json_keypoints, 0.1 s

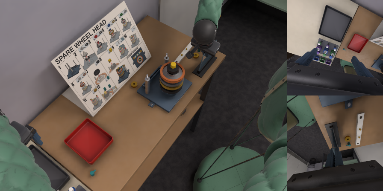R 446 -177 975, -6 -37 -93, 99 -16 0, 3. L 709 594 1185, 0 0 -100, 0 -100 0, 110. Camera 298 659 1903, 26 -47 -84, -88 -47 -1
{"right": {"points": [453.1, -131.9, 1086.1, 434.1, -174.9, 975.1, 457.1, -178.7, 975.0]}, "left": {"points": [708.9, 594.1, 1305.2, 708.7, 528.9, 1185.3, 708.7, 658.9, 1185.1]}}

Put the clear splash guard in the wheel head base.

{"right": {"points": [452.6, -132.0, 1091.1, 435.2, -175.2, 980.1, 454.9, -178.4, 980.1]}, "left": {"points": [708.8, 593.8, 1305.4, 708.6, 528.7, 1185.4, 708.6, 658.7, 1185.3]}}
